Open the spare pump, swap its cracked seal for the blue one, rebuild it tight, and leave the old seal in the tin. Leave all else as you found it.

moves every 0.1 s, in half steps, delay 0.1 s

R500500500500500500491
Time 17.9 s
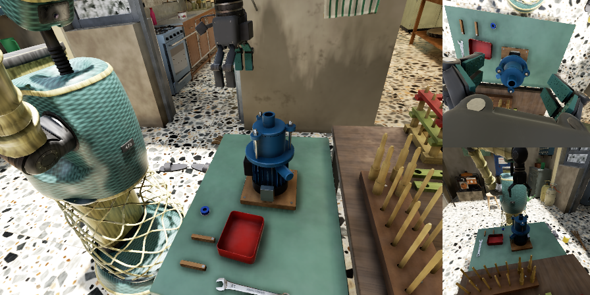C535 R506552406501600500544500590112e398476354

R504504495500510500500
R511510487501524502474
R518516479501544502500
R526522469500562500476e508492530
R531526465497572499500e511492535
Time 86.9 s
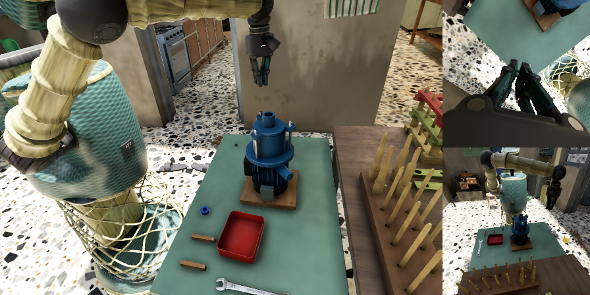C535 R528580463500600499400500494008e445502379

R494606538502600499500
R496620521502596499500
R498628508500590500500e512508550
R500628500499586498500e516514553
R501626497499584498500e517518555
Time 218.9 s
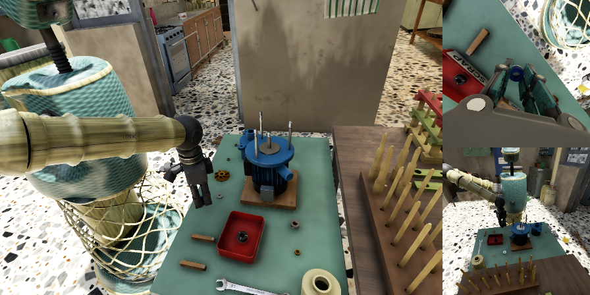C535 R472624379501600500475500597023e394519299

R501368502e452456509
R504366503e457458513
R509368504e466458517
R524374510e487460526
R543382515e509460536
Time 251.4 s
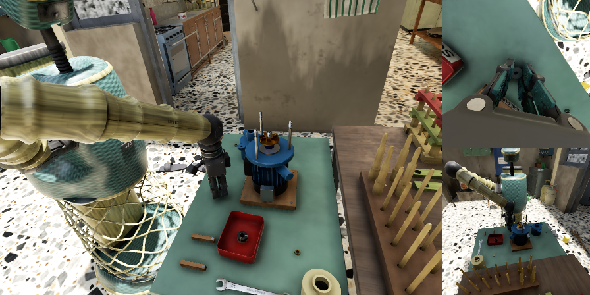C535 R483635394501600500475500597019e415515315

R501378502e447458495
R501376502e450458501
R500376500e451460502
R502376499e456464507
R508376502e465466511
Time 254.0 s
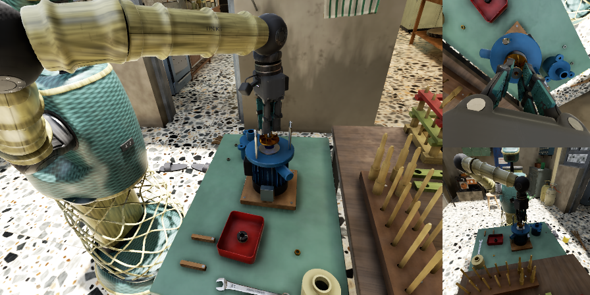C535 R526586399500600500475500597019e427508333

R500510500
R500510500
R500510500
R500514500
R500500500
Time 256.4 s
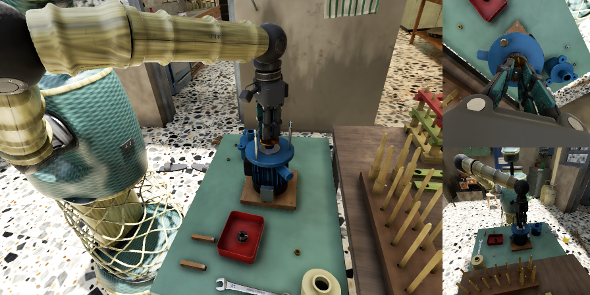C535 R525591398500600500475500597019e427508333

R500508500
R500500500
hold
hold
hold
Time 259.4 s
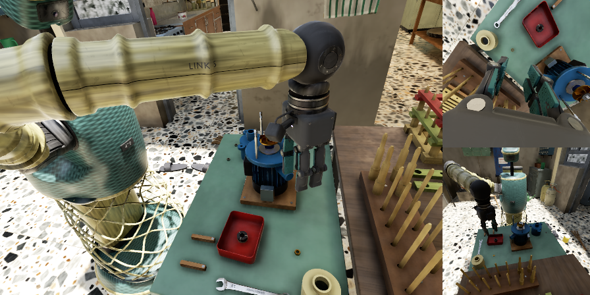C535 R533589341500600500475500597042e417522311

R501628493e514548481
R500624500e517546486
R499616503e518544488
R499594503e516536491
R499566503e510528494
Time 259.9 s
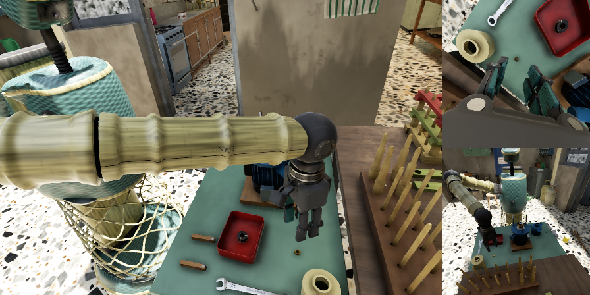C535 R533622338499600500475500597042e422534307

R499532503
hold
hold
hold
hold
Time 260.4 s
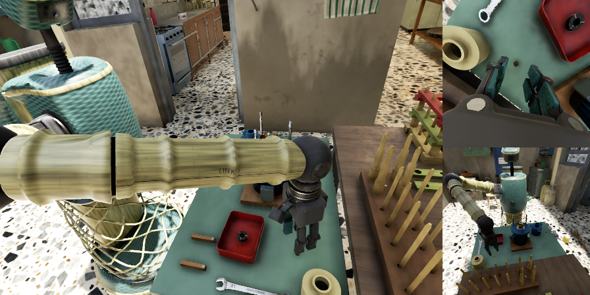C535 R533629339500600500475500597042e422536307

R500506500500500500493
R500516500500500500479
R500528500
R500536500500500500496
R500542500
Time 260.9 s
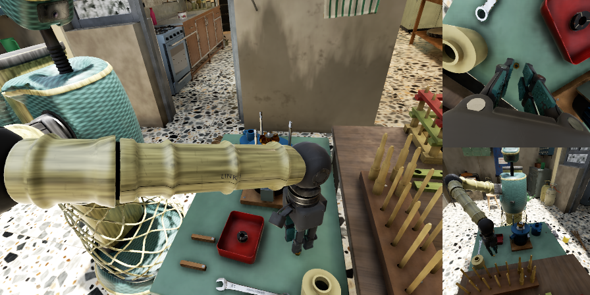C535 R533634338500600500475500597020e424538307

R500544500e508524493
R500538500
R500530500
R499516503
R499508503
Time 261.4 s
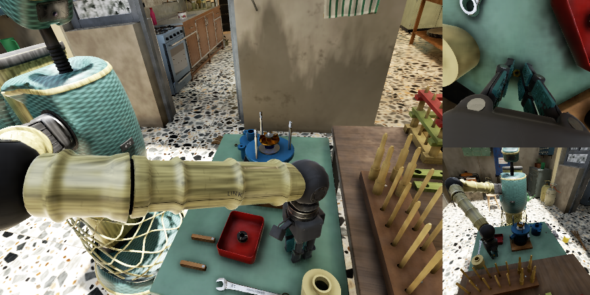C535 R533643338500600500475500597020e426542306

hold
hold
R500502500500500500490
R500500500500500500490
R500498500500500500490
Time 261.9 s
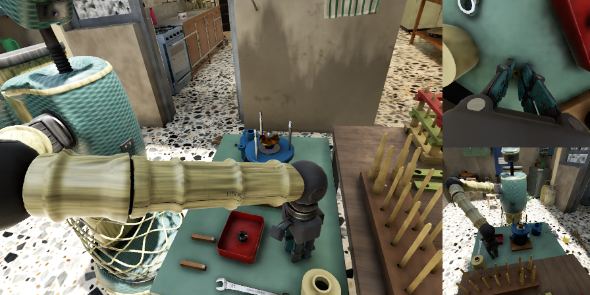C535 R533643338500600500475500597009e425542306

R500498500500500500491
hold
hold
hold
hold
R500472500
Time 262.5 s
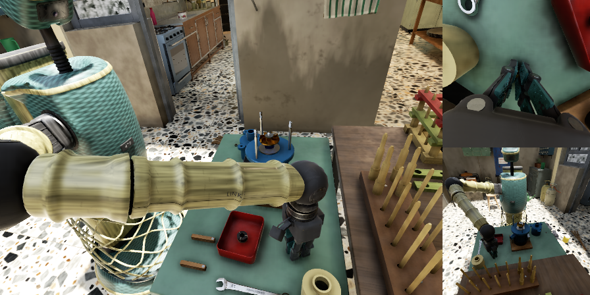C535 R533643338500600500475500597008e425542306

R500440500500496500500e487476501
R498408501500476500500e478470498
R500388500500450500500e476468498
R501376502501430502500e478470498
R501372502501416502500e482472501
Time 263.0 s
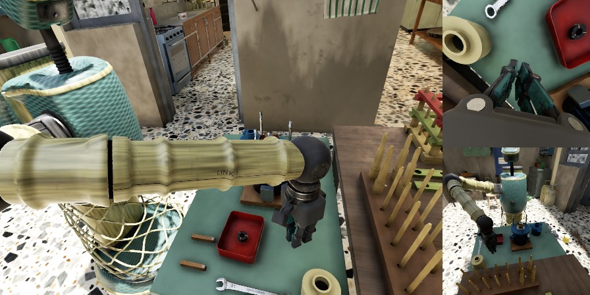C535 R533622338501600500451500587008e420534306

R501374502500410500500e485474502
R500374504500408500500e489476504
R498380517500406500500e496478509
R497392531498402501500e501480513
R496406550498398501500e507482517
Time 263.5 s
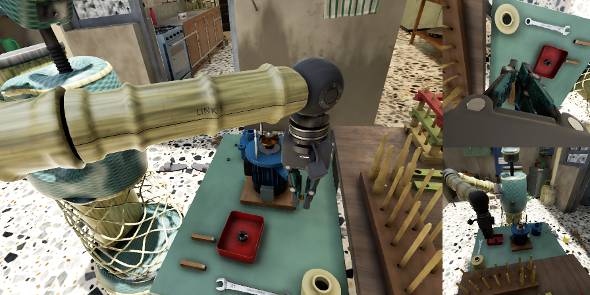C535 R532588341500600500402500520008e417528307

R494424567500398500500e512486518
R491446586501398502500e518490520
R487462604501398502500e523496521
R488480617500404500500e530500525
R485490625500406500500e533504527
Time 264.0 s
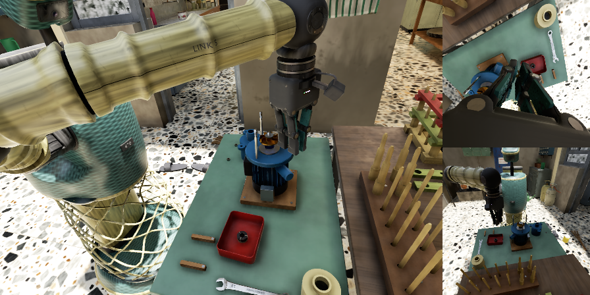C535 R530571363500600500427500431008e422525313

R483498626501408502500e540506530
R485500621503414501500e541508532
R489506603503428501500e537510530
R491516578503444501500e531514522
R494536547503466501500e523522508
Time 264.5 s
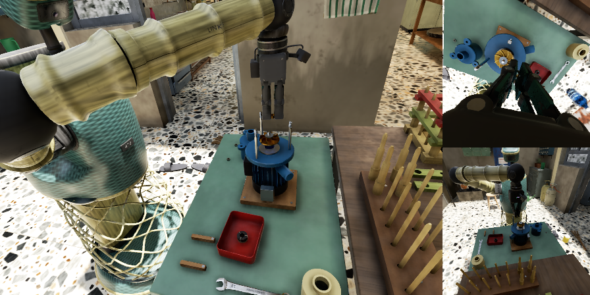C535 R526572393500600499496499400008e432527321

R497554523500484500500e514528497
R499560507500494500500
R499552503
R500530500
R500510500
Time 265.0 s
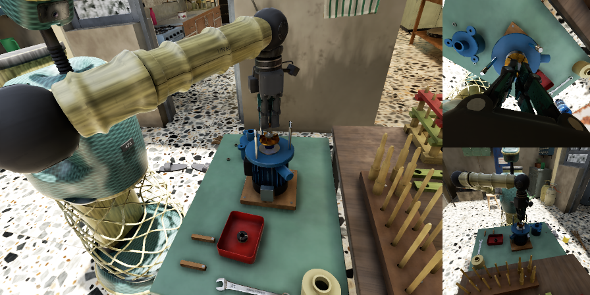C535 R525585398500600500508500400008e434533320

hold
hold
R500502500
R500504500
R500506500
R498508501
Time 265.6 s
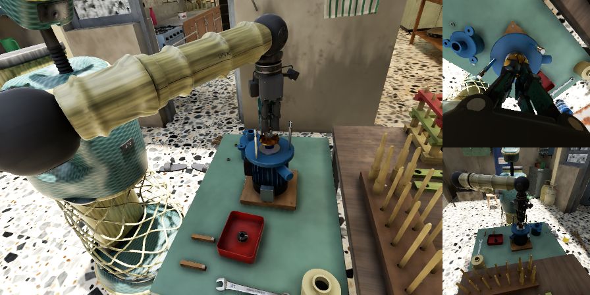C535 R526586398500600500508500400008e434533320

R498510501
R501510502
R501510502
R500510500
R500510500
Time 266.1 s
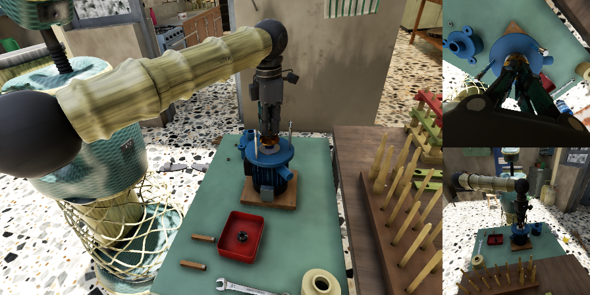C535 R526589398500600500508500400008e434534319

R500510500e502510495
R500512500e501512493
R500500500e498496501
hold
hold
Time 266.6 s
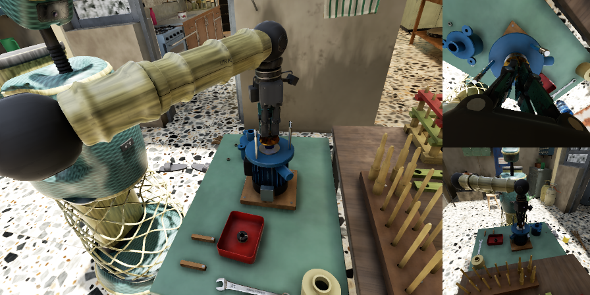C535 R525589398500600500508500400008e434534319

hold
hold
hold
R500502500500524500500
R500502500500552500500
R500504500498578501500e494476510
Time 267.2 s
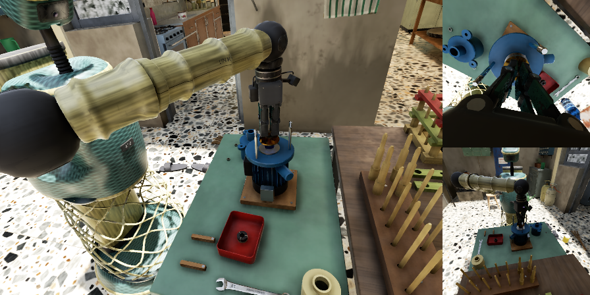C535 R525589398500600500489500401008e434531320

R500504500498596501500
R500504500500604500500e490466515
R500504500498608501500e490466515
R500504500498606501500
R500504500500606500500e488460520
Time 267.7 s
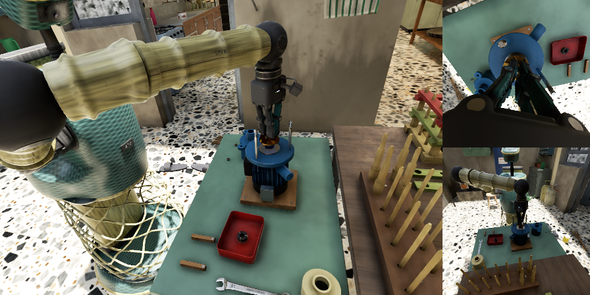C535 R525589398500600500413500451008e431522324

R500504500500608500500e489462522
R500504500498610501500
R500504500498612501500e489456529
R500504500498612501500
R500504500498610501500e490456535
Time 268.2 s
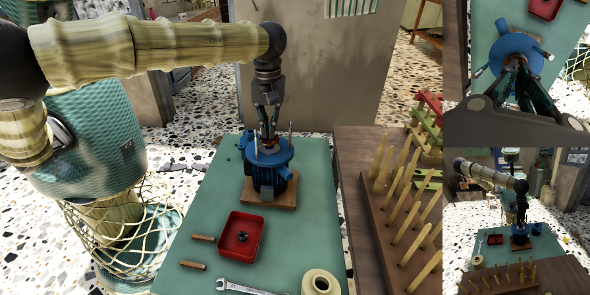C535 R525589398500600500413500550008e428510331

R500504500498610501500
R500504500498612501500e489452543
R500504500498612501500
R500504500500610500500e487454551
R500504500498610501500
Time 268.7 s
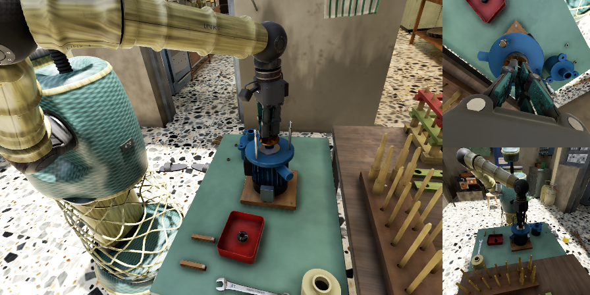C535 R525589398501600500499500600008e424498343

R500504500498612501500e490454560
R500504500498612501500
R500502500498612501500e491456569
R500502500498610501500
R500502500498610501500
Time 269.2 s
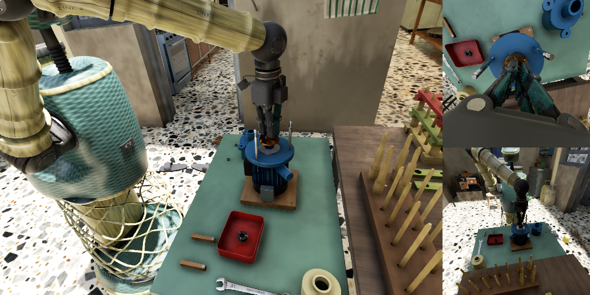C535 R525589398500600500586500551008e421486360

R500502500498610501500e493466582
R500502500498610501500
R500502500498608501500e494474588
R500502500498578501500
R500502500498534501500
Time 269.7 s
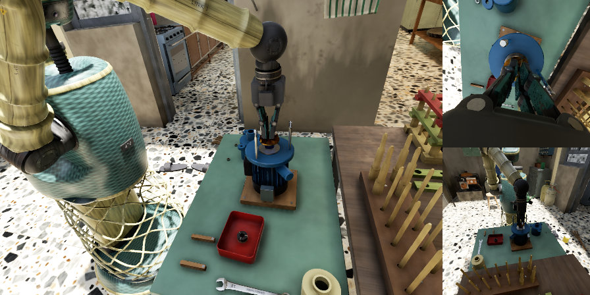C535 R525589398500600501591500460008e419478381

hold
hold
R500502500498492501510
R500502500500482500500
R500502500500464500500
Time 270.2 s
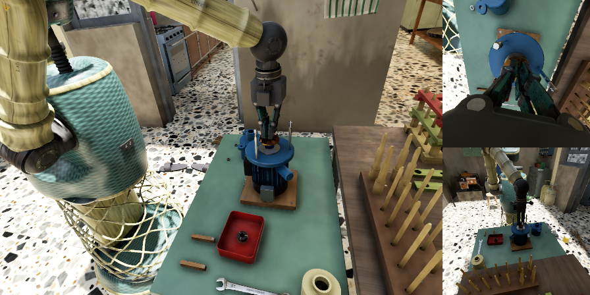C535 R526590398500600500592500462018e419478381

R500500500500446500500
R501498502500422500500e505520435
R500500500500402500500
R499500498500394500500e509534417
R499500503500392500500
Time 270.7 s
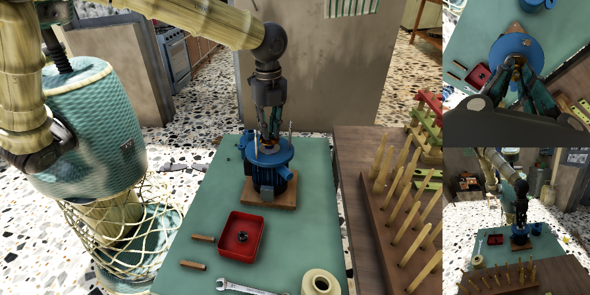C535 R525590398500600500593500536018e421484364

R501500502500392500500e511540425
R500500500500392500500
R499500498501392502500e512546431
R498500501501392502500
R501502502502394499500e513548442
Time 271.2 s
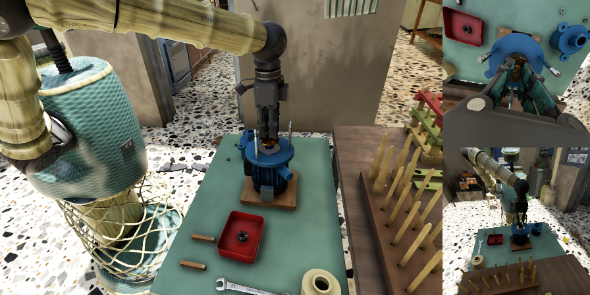C535 R525589398500600500517500598018e424495346

R501500502502392499500
R500500500500392500500e514550451
R500500500500392500500
R500500500500392500500e514548460
R499500503500392500500
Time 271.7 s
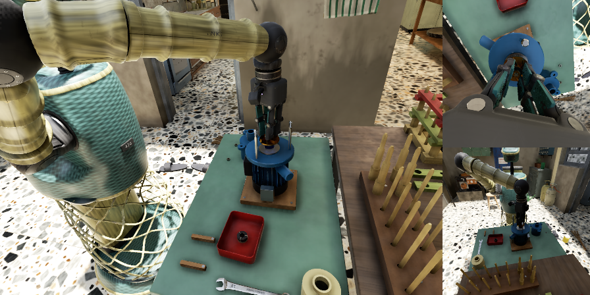C535 R526589398500600500426500567018e427508333

R498502501500392500500e514548467
R500500500500392500500
R500500500501390502500e515546473
R501498502500390500500
R501502502500392500500e512542477
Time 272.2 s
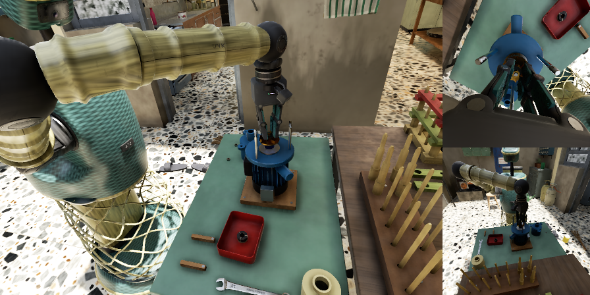C535 R526589398500600500404500471018e430520325

R499500503500392500500
R500500500500392500500e513542482
R500500500500392500500
R500502500501394502500e510540485
R500500500500400500482
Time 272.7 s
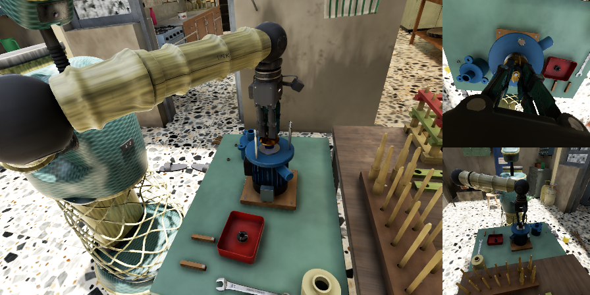C535 R525589398500600500474500403018e434531320

R500500500500430500500e507524492
R499498503500468500500
R500498500500510500500
R500498500500544500500
R500498500500574500500e493476508
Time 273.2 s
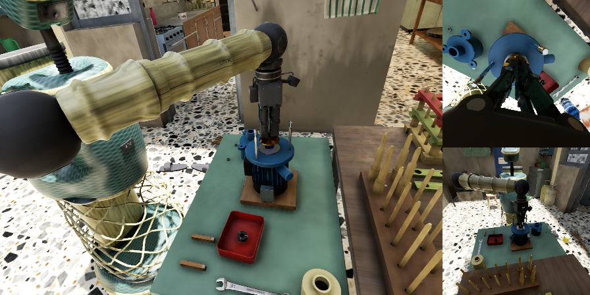C535 R525590398500600500491500400008e434532320

R500498500500596500500e495474512
R500498500500604500500
R500498500500606500500e488462516
R500498500498606501500
R500498500498606501500e490460519
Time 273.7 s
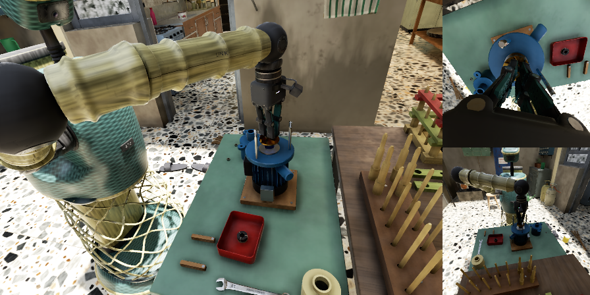C535 R525590398500600500414500449008e431523324

R500498500498608501500
R500498500498610501500e489458525
R498498501498610501500
R500498500498610501500e487456530
R500498500498610501500
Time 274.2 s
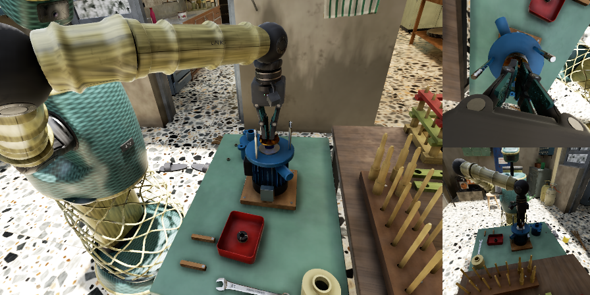C535 R525590398500600500412500548008e428512330

R500498500498610501500e487452539
R500498500498612501500
R500498500498610501500e489452545
R498498501498610501500
R500500500498612501500e488452552
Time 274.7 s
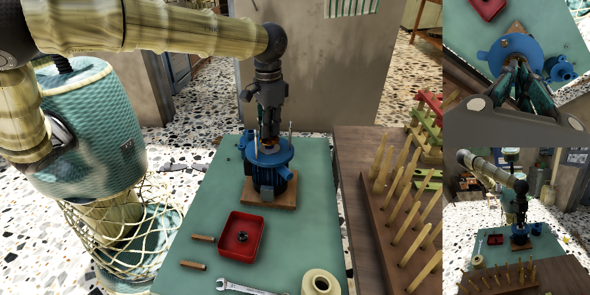C535 R525590398500600501497499600008e424499342

R500500500498612501500
R500500500498610501500e490456563
R500500500498610501500
R500500500498612501500e490458572
R500498500498612501500
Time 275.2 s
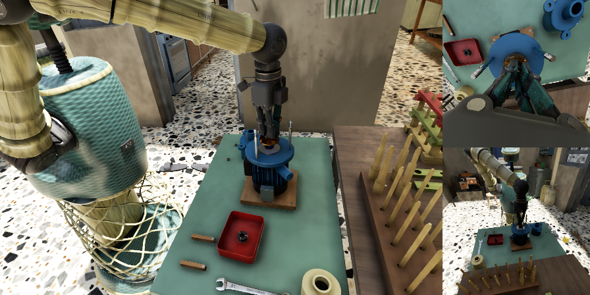C535 R525590398500600501585499552008e421487359

R500498500498610501500e490464581
R500498500498610501500
R500498500498610501500e494472588
R500498500498580501500
R500498500498536501500
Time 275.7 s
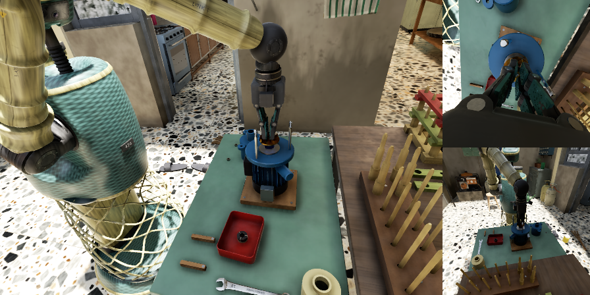C535 R525590398500600501592500460008e419479379

R500498500498508501500
hold
R500498500500500500510
R500498500500496500500
R498500501498488501500
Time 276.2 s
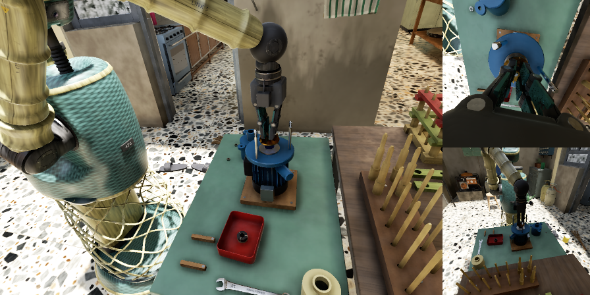C535 R526590398500600501591500458018e419479380

R499500503498474501500
R501500502500456500500
R499500498500432500500e504518438
R499502498500408500500
R500500500502396499500
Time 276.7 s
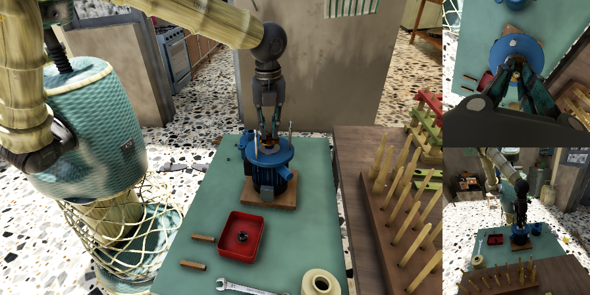C535 R525590398500600499600500509018e420482369

R501500502502392499500e510536419
R500500500500390500500
R499500498500392500500e513544429
R499500503501392502500
R501500502501394502500e513548438
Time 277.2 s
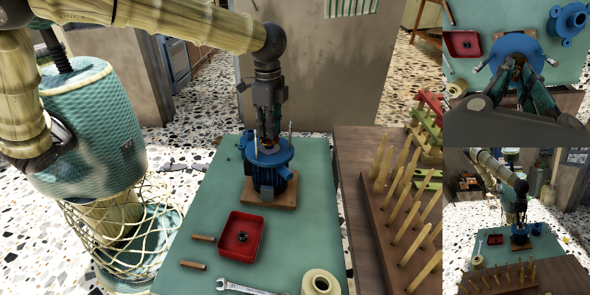C535 R525590399500600500545500589018e423493349

R500500500500392500500
R500500500500392500500e513548445
R499500503500392500500
R500500500500392500500e514548455
R500500500500394500500
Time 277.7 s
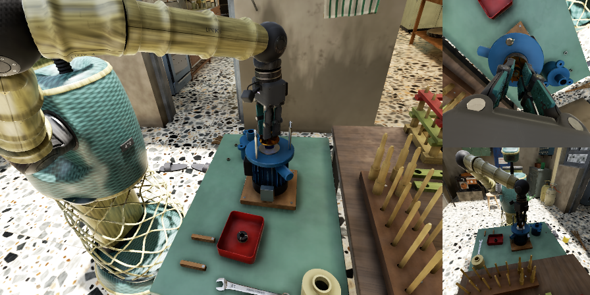C535 R525590398500600499447501585018e427506335

R500500500503394501500e512548464
R501500502501392502500
R500502500500390500500e515548469
R499500503500392500500
R500500500500392500500e512546473
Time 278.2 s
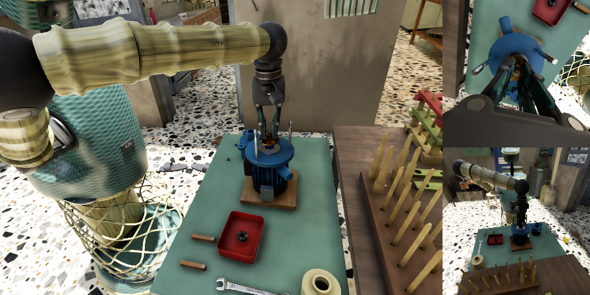C535 R525590398500600500400500500018e430518327

R500498500500392500500
R500500500501392502500e512542480
R499500503502390499500
R501502502502390499500e511540482
R500500500500392500500e512540484
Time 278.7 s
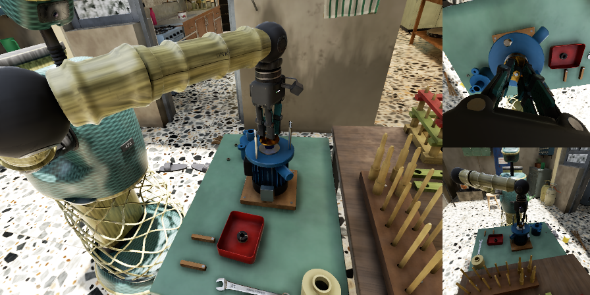C535 R525589398500600500449500414018e433529321

R500500500500396500500
R498500501500418500482e509528491
R498500501500452500500
R501500502500494500500
R501500502498532501500
